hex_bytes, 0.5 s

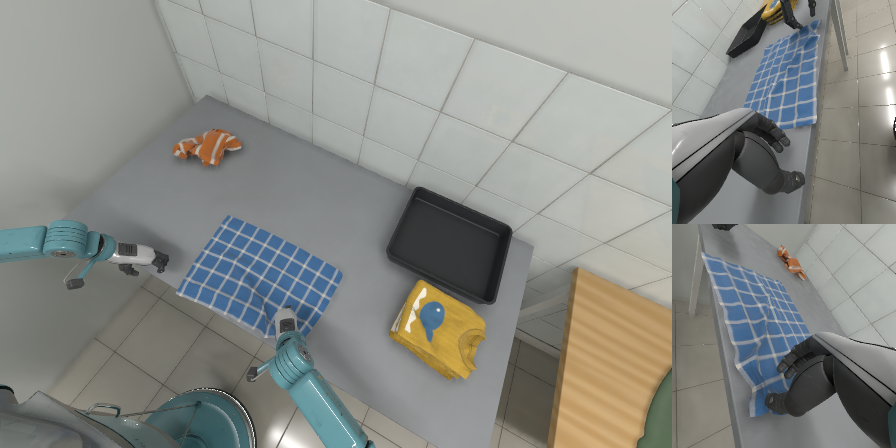R -69 861 137, 0 100 -3, -16 3 99, 35, tips 15 22 124, 21 72 126, 4 72 125. L -462 843 289, -17 98 -5, -93 -17 -31, 43, tips 15 -18 124, 21 -76 125, 4 -76 126. Base. Camera 1692, 6 88 47, 100 -7 0

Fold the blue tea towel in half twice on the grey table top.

7AA7B27BF7C37FC448A1D8008008008008008008008008008008008008008008008C9800800800800800800800800800800800800
